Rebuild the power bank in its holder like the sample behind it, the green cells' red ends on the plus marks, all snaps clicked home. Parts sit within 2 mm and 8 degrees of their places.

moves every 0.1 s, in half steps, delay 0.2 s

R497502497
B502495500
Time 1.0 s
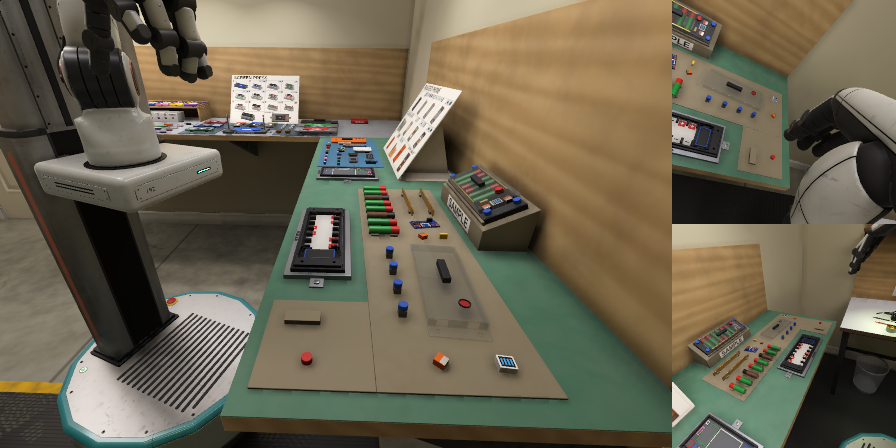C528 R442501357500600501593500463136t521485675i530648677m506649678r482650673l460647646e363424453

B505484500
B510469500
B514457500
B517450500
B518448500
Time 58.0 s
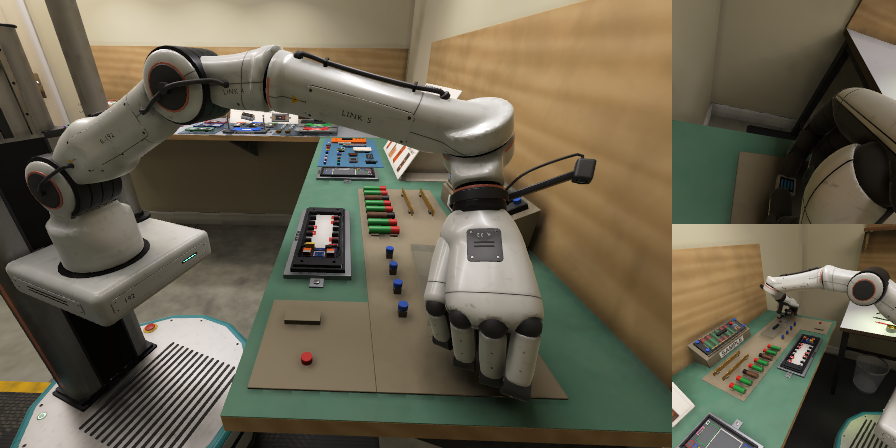C528 R552582312522597492463500407003t525547654i526583656m509561601r486557590l470555581e447509374

R471460527500494500500t500501500i500498500r500501496
R450476547500492500500m500501497r500501496l500501497
R435490557500490500500m500502498
R429500562501490502500t500503499i500497499m500502498r500502498
R427506566501490502500m500501498r499502498l500501499
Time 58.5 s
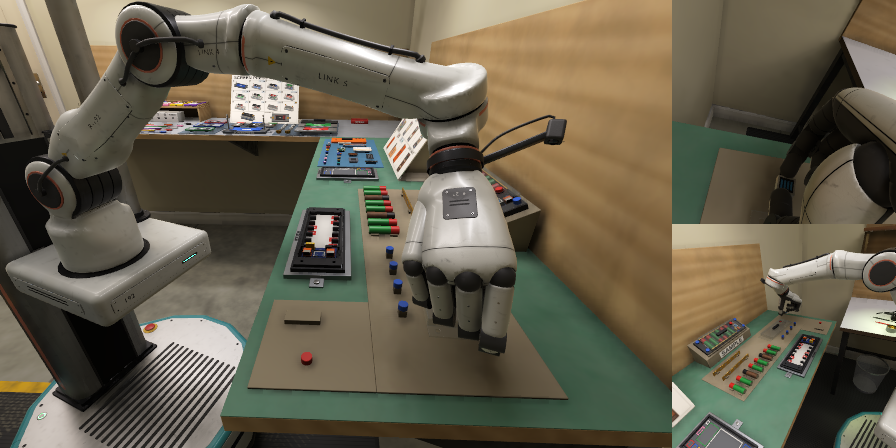C528 R544573319523597492468500405004t525547654i525583656m509562596r486558585l470557576e439497378

R424506568501488502500t500504498i501497498m500501497r499501498l500501498
R424504568503488503500m500501497r499501497l500501498
R426504564501490504500t500505498i501495498m500501497r500501497l500501498
R427504566501488504500m500500498
R427504566503488503500m500500498r500501498l500501499
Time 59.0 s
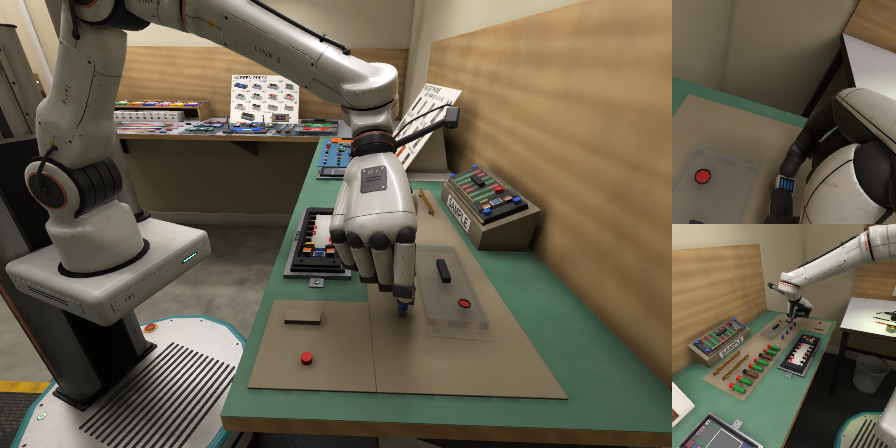C528 R524572338525597495478500402004t525548654i526583656m509564591r485560582l469559574e417477387

R426504567503490503500
R427506566503490503500
R426508567503488503500
R432512559503488503500
R451516544503492503500
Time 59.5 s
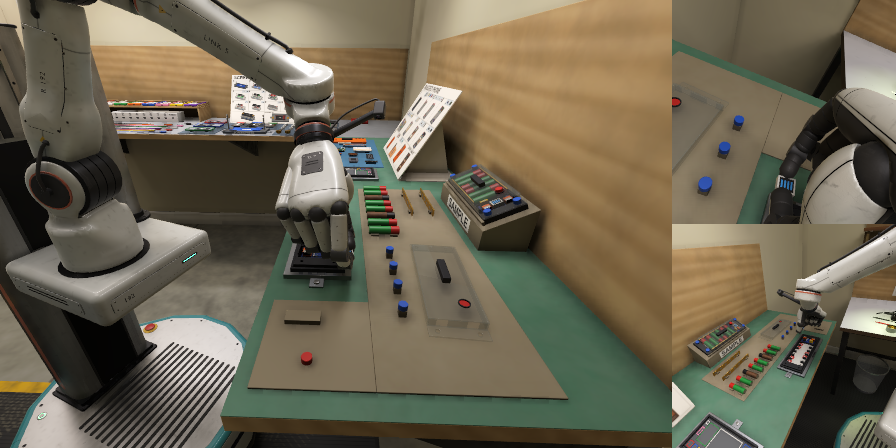C528 R501573359525597497490500400004t524548654i526582656m509564589r486560580l468560573e392467394

R469518526503496503500
R488512510
R500506500t500504499i500496498
Ri500497499m500500501l501499500
Rt500502500i500498499m500499503r500500502l501499502
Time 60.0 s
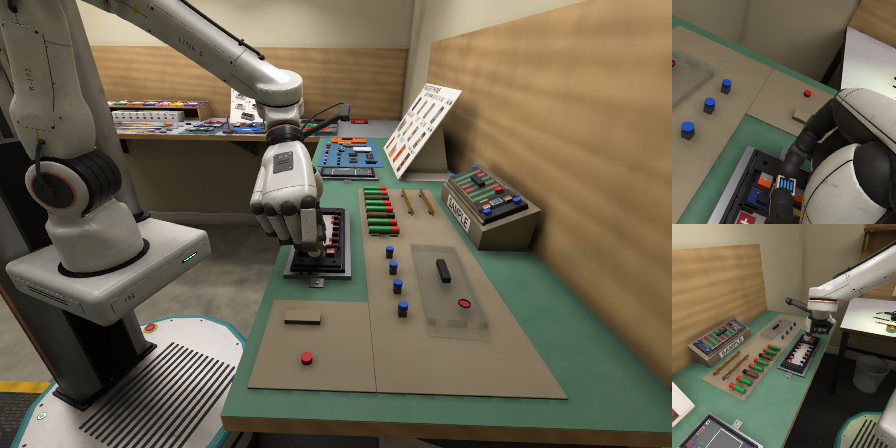C528 R493575366524597499494500400004t524548654i526582656m509564589r486560580l468560573e385466394

R500504497500502500500m500499505r500499504l501498503
R502506499498510501500m500499505r500499504l501499504
R502506499498518501500r500499503l501499503
R502506499501520502500
R502508499501516502500t500503499m500500501
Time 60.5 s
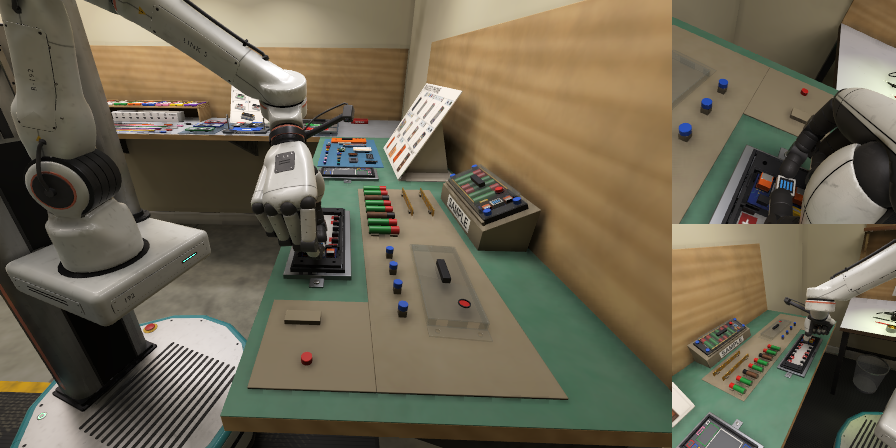C528 R493576366523597497487500401004t524547655i525583657m509563595r486559584l469558577e388466395

R502510499500510500500i500497499l501500500
R502510499500506500500t501504498i501496498m500500499r500500499l501500499
Rt500502499i500497499
Rm499500500
Rm500500501r500500501l500500501
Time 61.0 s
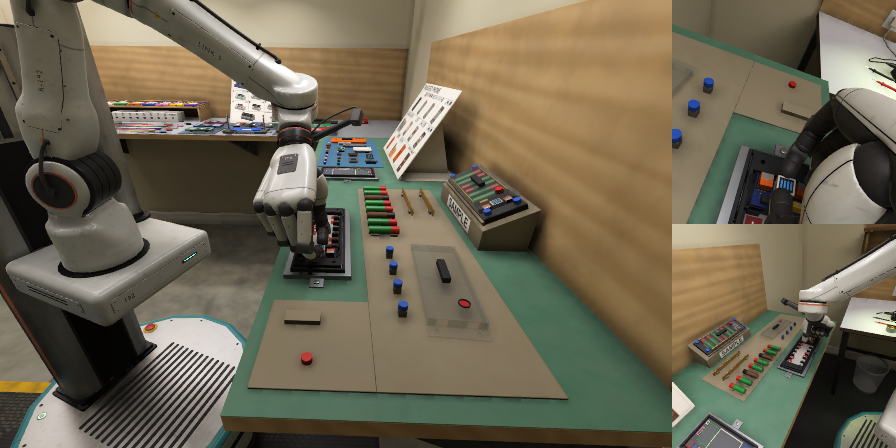C528 R494577366523597495478500403003t524548654i526583657m509562595r486559585l470557577e391467395

Rm500500502
Ri500499499m500500501
Rt500501500i500499500m500500499r500500499l500500499
Rt500499500i500501500
Rt500498500i500502500
Rt500497500i500502500l501500500
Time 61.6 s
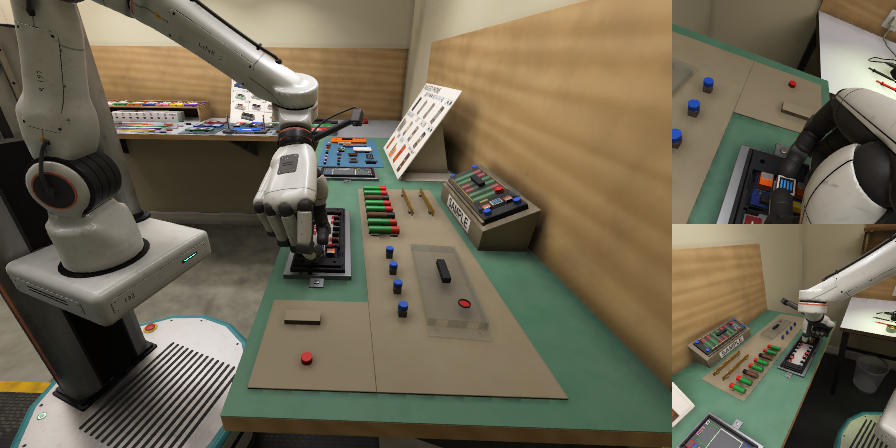C528 R493577366523597495478500402004t524547654i525583657m509562595r486559585l469557577e391467395

Rt500497500i499503500
Rt500496500
hold
Rt500497500
Rt500499500
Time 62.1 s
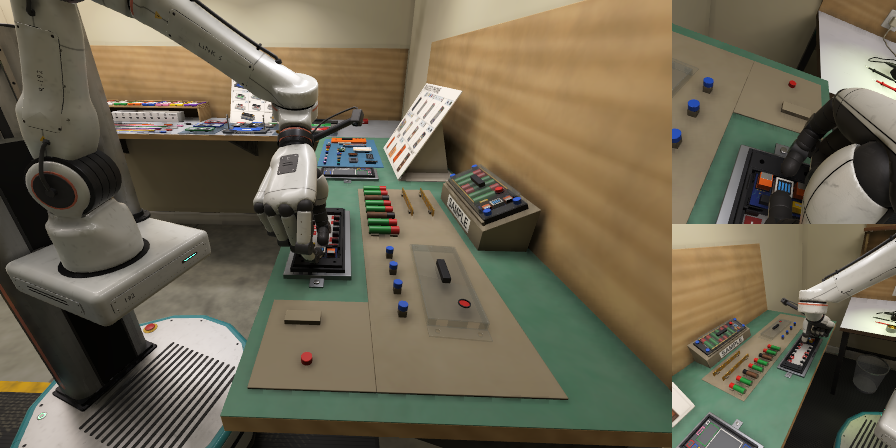C528 R493577366523597495478500402010t524543654i525587657m509562595r486559584l469557576e391467395

R502490496t500501500
R502462496t500501500
R500446497501494502500t500502500i500502499m500500505r500499503l500500502
R502452496501480504500t500502500m500499507l501499506
R502470493501466510500i500501500m500500508
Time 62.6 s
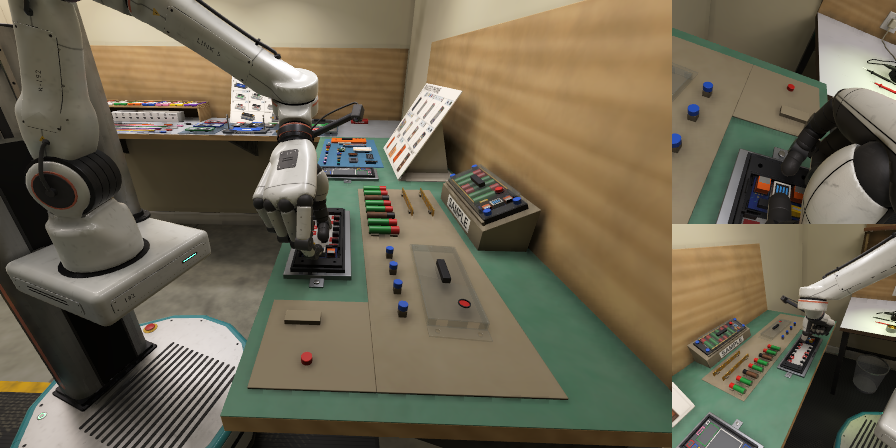C528 R494573366523597495478500402011t524543654i525587657m509562595r486559584l469557576e390466395

R502490490500452516500m500500503r500500503l501499505
R504500492498442517500m499500503r500500503
R504502492498440517500m499500503r500500503
R502502493496438517500r500500503l500500501
R502502493494438515500r500500503
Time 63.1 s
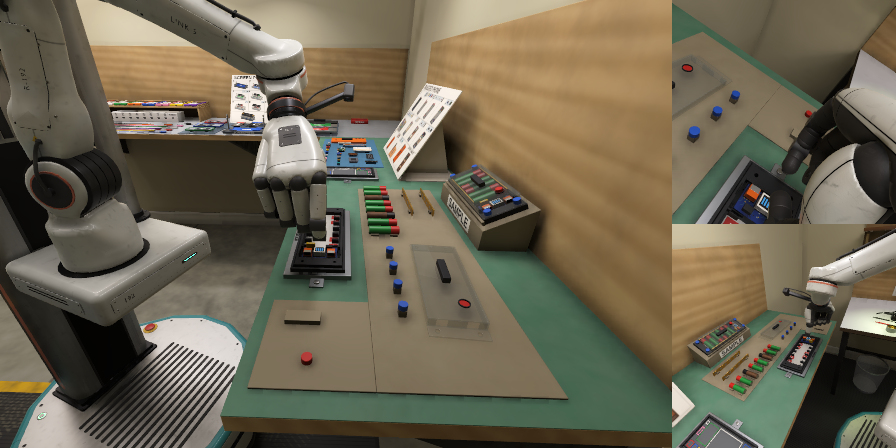C528 R493566365511599502520500402009t524544654i525589657m509561603r486558590l470556583e379465394

R501502494492438515500
R501502494490436513500r500499502
R499504496489436512500
R499504496486438509500
R500502497485440507500
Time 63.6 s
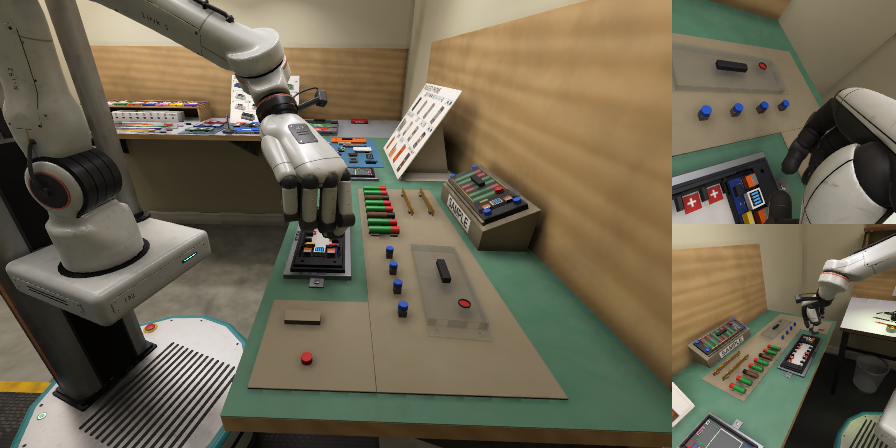C528 R493565364496600498567501426009t524544654i525589657m508561605r486557593l470556584e374465394

R497504497485440507500
R497502497488446505500
R497504497488454502500
R499504496490464501500
R499504496493472501500
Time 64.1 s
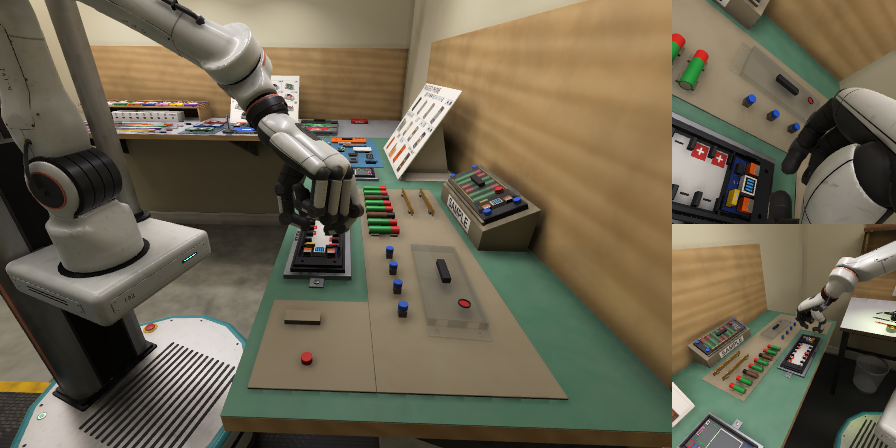C528 R492565363494598479597501477009t524544654i525589657m508561605r486557594l470556584e368465395

R500504497497482500500
R500504497500492500500
hold
R500504497
hold
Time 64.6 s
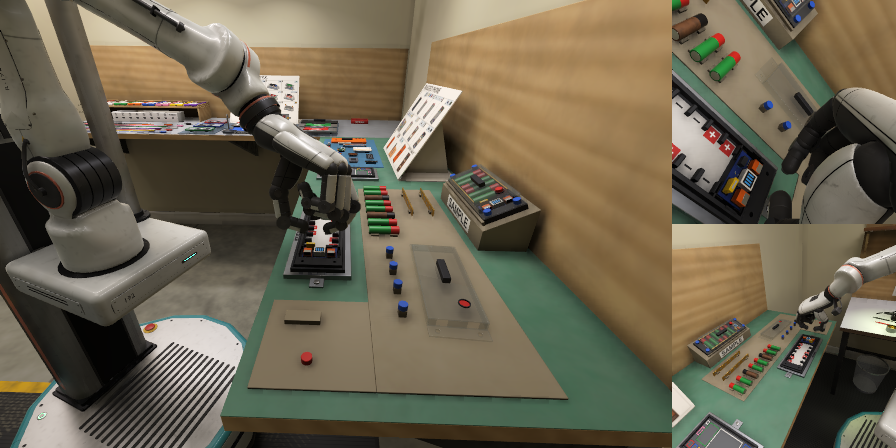C528 R492565362498596474600501496009t524544654i525589657m508561605r486557594l470556584e366465395

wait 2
Rt514507503i498513506m500501503
Rt547529499i496545512m498512541r499500521l500498505
Rt564553484i504586499m496569573r495528562l496508538
Rt552571464i512593477m497632549r489598570l484553563
Rt514573453i515564470m500633501r490642523l466601539
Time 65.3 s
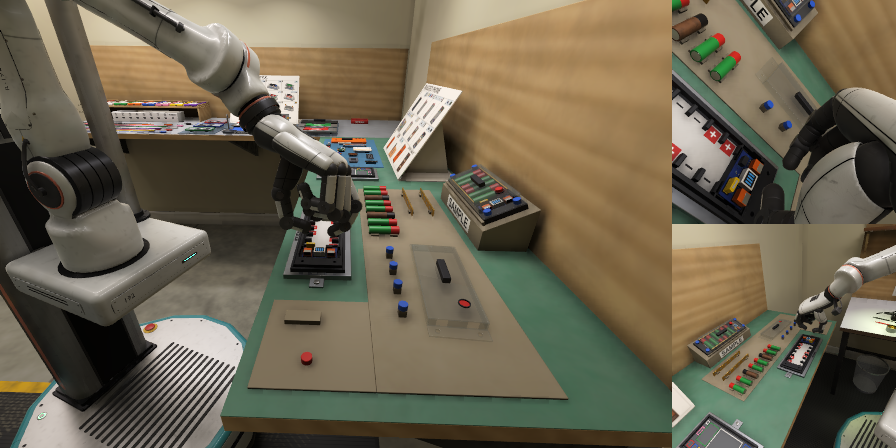C528 R492566362498597474600501496011t557560658i521620668m508565632r486555608l471555588e366465395

Rt490553462i510527480m502580472r495610486l477607496
Rt487525482i505508492l492560480
Rt493502501i497490511m500497502r500507493l501516488
Rt496480515i488451535m499447525r501475515l502497502
Rt486461519i486405542m500379507r505403518l509452520
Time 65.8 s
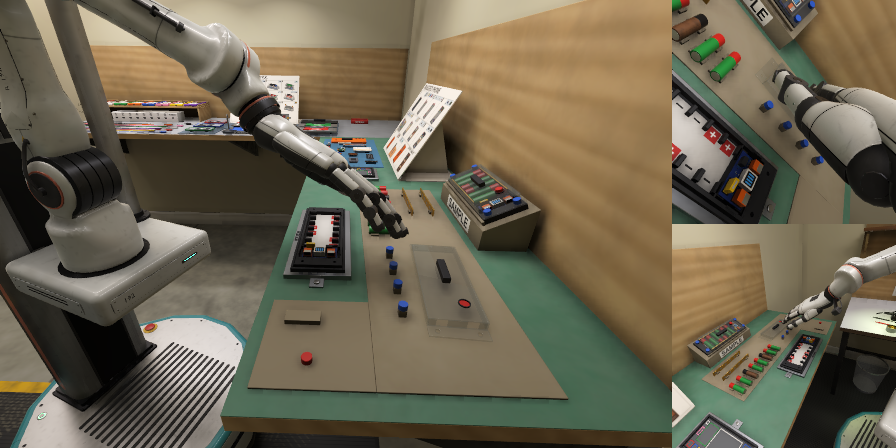C528 R492566362498597474600501496039t585645605i537702640m506709653r476697648l441667628e366465395

Rt469444512i492390524m503369455r509367471l521401498
Rt453438493i499417503m504416429r508397432l523399457
Rt466459491m503474448r505459437l509441442
Rt480479494i501488497l507487460
Rt494496496i501493498m500499495r501499491l504500487
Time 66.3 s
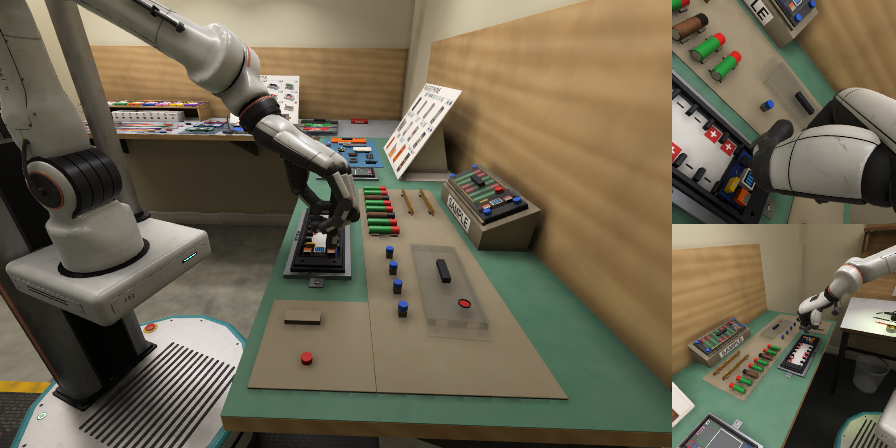C528 R492566362498597474600501496000t552587623i523583681m508565625r484561626l461568627e366465395

Rt498497498i500498499r500501494l502501494
R498504501508498501500t498497498i500498499
R494508505517498499500t498498499i500497499
R492510509524500498500i500501500
R492510512528502500500t499500500i500502501
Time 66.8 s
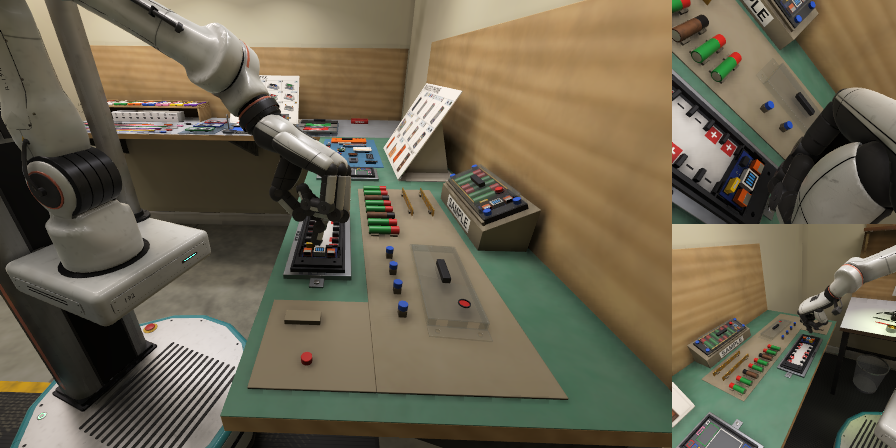C528 R492566363498597476600501496000t532563614i524568677m509562606r486557594l468555585e366465395

R492510512531500500500t499500500i500502501
R492512512531500500500
R492510509526500499500
R495508507518500500500
R497506503510500499500
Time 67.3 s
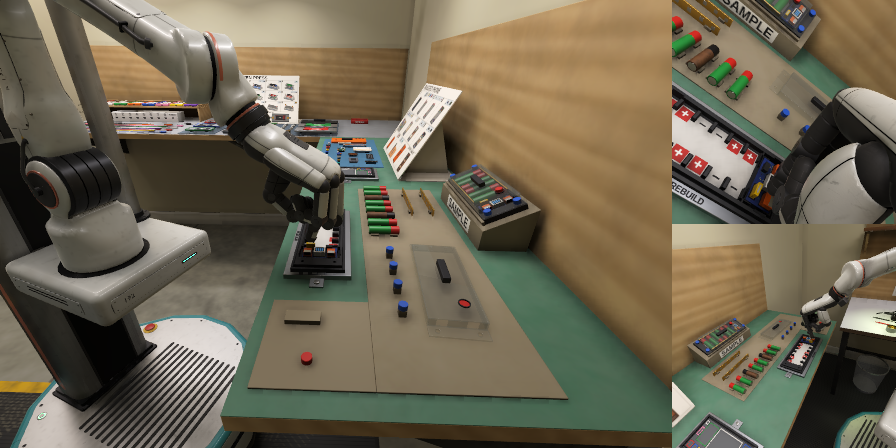C528 R489568368499600501600501496000t530563614i525568677m509562606r486557594l469555584e367465396

hold
hold
hold
R500516497
R500530497
